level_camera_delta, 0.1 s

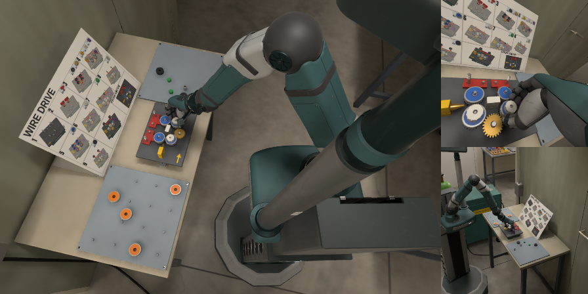R -116 872 476, -16 97 -20, -62 6 78, 33, tips 15 22 124, 24 71 125, 7 71 125. Base. Camera 1827, 4 92 39, 100 -5 0

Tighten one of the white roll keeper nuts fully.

R499500499507488496501t500500500i500501501m500500500 B500500500
